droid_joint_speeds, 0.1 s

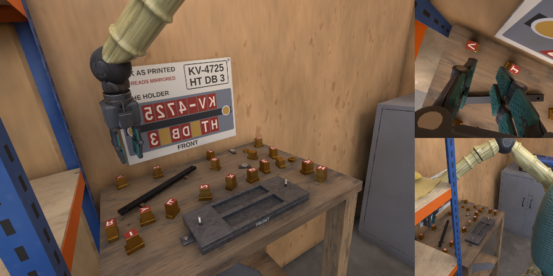R joints 133 -16 35 79 -29 -46 43, 796 244 123, 21 4 -98, 17 -99 0, 33. Torso joints 596. Base. Camera 210 240 316, 88 -36 -32, -41 -91 -11

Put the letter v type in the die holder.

[-0.36, -0.03, 0.20, -0.30, -0.63, -0.13, 0.39, 0.71, 0.017, 0.000, 0.000, 0.00]
